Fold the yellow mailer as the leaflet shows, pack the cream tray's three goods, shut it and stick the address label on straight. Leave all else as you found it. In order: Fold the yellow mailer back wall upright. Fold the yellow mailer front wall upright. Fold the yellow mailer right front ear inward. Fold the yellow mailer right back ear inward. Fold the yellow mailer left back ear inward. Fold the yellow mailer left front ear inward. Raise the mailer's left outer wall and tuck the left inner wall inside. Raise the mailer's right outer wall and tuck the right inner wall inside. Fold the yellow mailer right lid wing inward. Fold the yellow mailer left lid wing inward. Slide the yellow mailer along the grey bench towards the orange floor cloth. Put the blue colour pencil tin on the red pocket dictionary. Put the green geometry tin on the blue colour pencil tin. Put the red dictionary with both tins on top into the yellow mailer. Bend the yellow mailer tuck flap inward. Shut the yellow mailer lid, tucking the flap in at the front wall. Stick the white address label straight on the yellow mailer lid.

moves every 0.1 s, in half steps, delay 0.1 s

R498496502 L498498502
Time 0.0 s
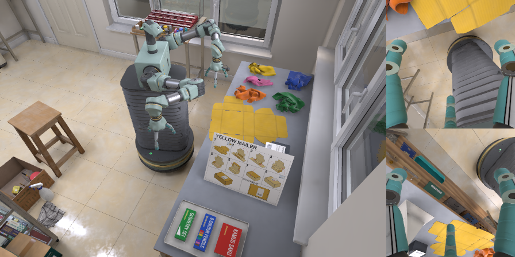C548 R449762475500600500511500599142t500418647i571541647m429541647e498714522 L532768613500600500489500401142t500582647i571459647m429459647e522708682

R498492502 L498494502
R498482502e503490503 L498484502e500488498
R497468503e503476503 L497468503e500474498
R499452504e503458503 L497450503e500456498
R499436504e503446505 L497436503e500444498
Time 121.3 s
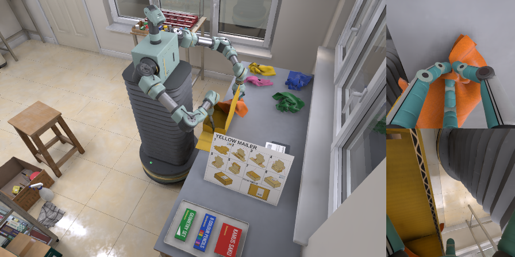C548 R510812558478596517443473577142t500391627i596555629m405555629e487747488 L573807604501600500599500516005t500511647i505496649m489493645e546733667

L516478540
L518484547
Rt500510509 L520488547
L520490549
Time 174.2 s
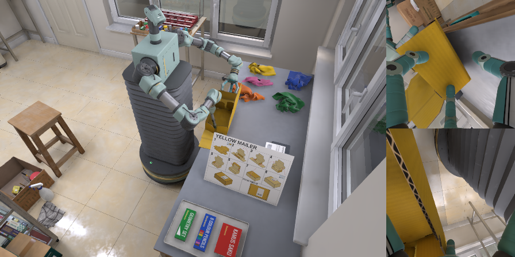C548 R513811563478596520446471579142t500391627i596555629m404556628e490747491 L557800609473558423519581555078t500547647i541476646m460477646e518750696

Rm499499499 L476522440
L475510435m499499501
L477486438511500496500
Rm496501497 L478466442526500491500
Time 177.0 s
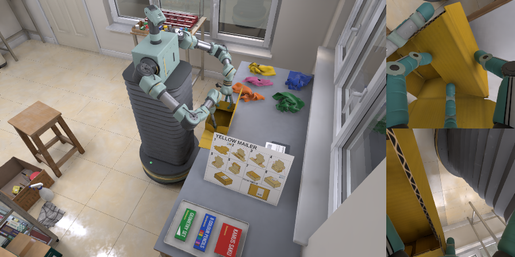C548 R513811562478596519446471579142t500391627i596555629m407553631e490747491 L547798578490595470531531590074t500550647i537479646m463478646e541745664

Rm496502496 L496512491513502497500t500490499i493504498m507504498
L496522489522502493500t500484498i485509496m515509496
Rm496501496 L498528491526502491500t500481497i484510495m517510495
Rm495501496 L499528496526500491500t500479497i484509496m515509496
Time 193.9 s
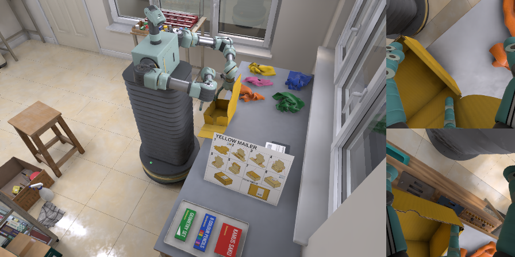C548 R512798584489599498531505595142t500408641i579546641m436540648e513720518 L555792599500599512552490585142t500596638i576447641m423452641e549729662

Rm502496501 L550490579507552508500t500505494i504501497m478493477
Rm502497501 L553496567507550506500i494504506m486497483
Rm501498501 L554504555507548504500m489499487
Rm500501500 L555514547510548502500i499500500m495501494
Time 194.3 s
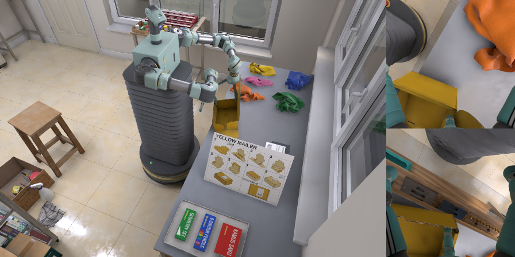C548 R512799584483599498533508594142t500408641i579546641m428534646e512720518 L562791612498599515576491565142t500608627i596445629m397439619e546728671

Rm498503498 L553520536510548500500m497501496
Rm497506497 L553522530511548498500m499501498
R498496500m497506497 L550522517511544498500m502502501
R498494500m497507497 L546518506509542498500m504503502e497532477
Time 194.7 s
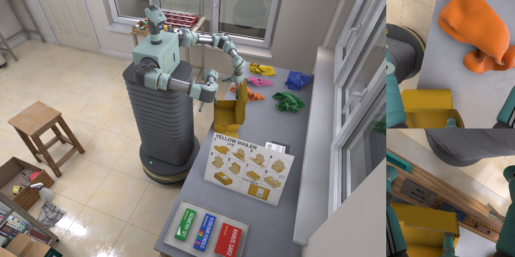C548 R512799584481598498533508594142t500408640i579546641m425537645e512721519 L571793619502598520590490542142t500608627i592447633m395441618e545730673

R500492500m497507498 L549516492506540499500m504502501
R500492500m498507498 L551514483504540499500m503501499
R500492500 L560516470502544498500m501500497
R500492500 L567518457502546498500m500500495
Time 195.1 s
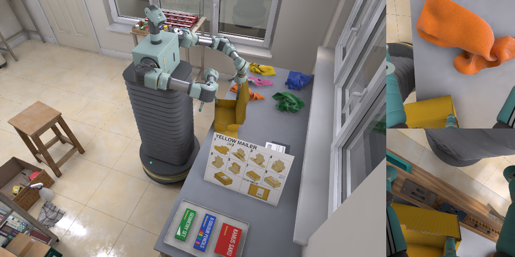C548 R512799584481598498533508594142t500408640i579546641m421545641e512720519 L579796619507597522597489521142t500608627i592447633m399443624e544734670

R500492498 L570520450505548497500m499500494
R500492498 L567520445505546497500m498500494
R500494498m503498501 L557518447507540497500m498501495
R498494500m504497502 L542518448505534497500m499503496
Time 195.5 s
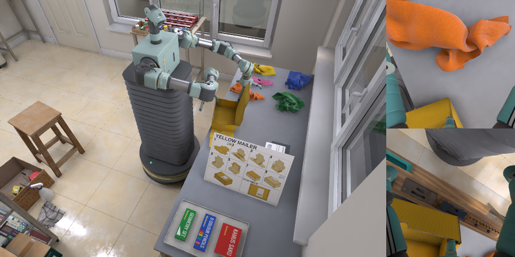C548 R513798584482598498533508594142t500408640i579546641m418549639e513719519 L590798613511598518599489495142t500608627i592447633m397438619e546737662

R498492502m504497503 L522514435502532498500m499503497
R498492502m505497504 L507516422500532500500m499504497
Rm506497504 L494516417498530502500m499504497
Rm506497504 L490516424500524502500m499503497
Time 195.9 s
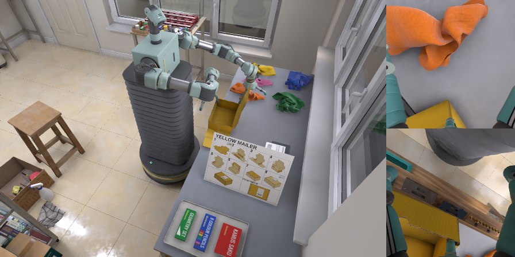C548 R513797584481598498533509594142t500408640i579546641m418548639e513719519 L596799604513598513596491475142t500608627i592447633m395439617e547739653

Rm505497503 L489512446500516498500m500503497
Lm500502497
L493506484m500502497
Lm500501497
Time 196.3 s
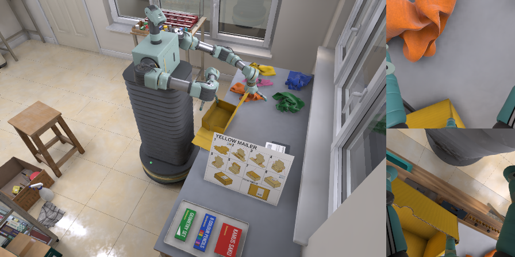C548 R513796584481598498533509594142t500408641i579546641m422545642e513719519 L595801595511599509593493464142t500608627i592447633m394440617e547740646

Rm502500501 Lm500501497
Rm502501501 Lm501501497
R497500497m502501500 L495504497m501501497
R497502487m501502500 L496500501m501501497
R495508476 L499494506m501501497
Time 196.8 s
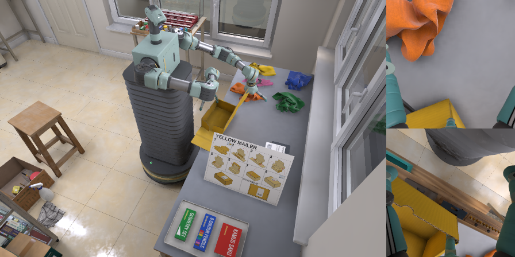C548 R513797584481598498533509594142t500408641i579546641m422544642e513719519 L595801594512599509593492463142t500608627i592447633m395440617e547740646

R496512464 L502494517m501501497
R494512454500498500500 L509496526m501501497
R498502426498490508500m501500500 L515498536m501501497
R502490398494480517500m499500499 L520500539m505502504
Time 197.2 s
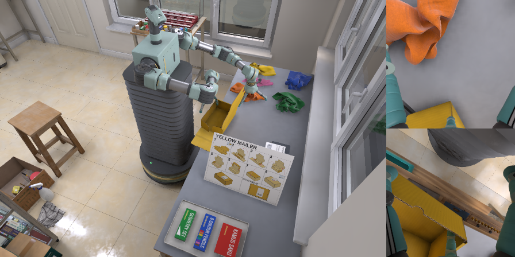C548 R513798579481598498532508594142t500408641i579546641m422546642e512720515 L596800597513599510593491464142t500608627i592447633m396441620e547740648

R508480371490472526500m498500499 L530496529506502493500m507503507
R510476359489468530500 L535492518508504490500m506503506
R511474365491470531500 L525490506m503501502
R510478379492472529500e483488457 L512492501
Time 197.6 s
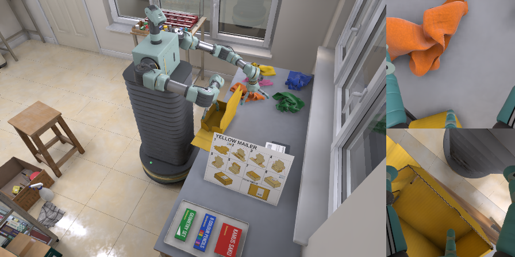C548 R514796559470595490517516597142t500408641i579546641m421546641e509717505 L601800602516598513592490463142t500608627i592447633m406446631e547740649

R508490406493478523500e488498473 L500494498
R508508434494482517500
R508540465
R507566487
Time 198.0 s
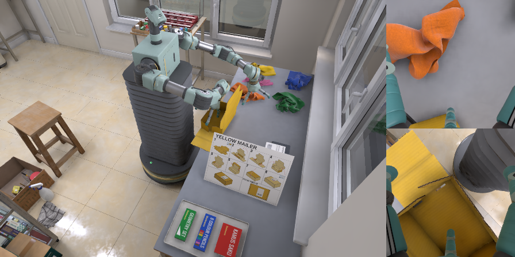C548 R516795545460590482503521598142t500408641i579546641m421546641e506715499 L602800602518597514592489462142t500608627i592447633m408447632e547739649

R504570499
R500560502
R492546498
R489536495
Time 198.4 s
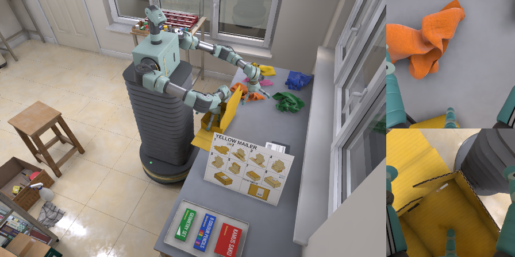C548 R517805544459589481501521598142t500408641i579546641m421546641e506723501 L602800602518597514592489462142t500608627i592447633m408447633e547739649

R485530493
hold
Rm499501500
Rm499501500
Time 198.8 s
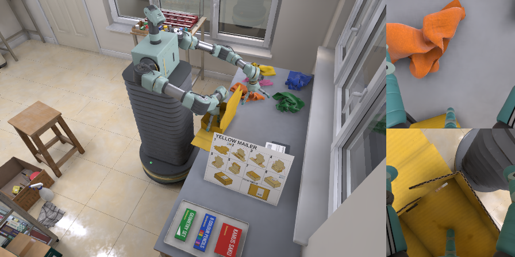C548 R516807544464592483503519598142t500408641i579546641m421545641e504725499 L602800602518597514592488462142t500608627i592447633m408447633e547739648

R491520496m498501500
hold
L499500496500502500500
Rm497502499 L497510477500510502500
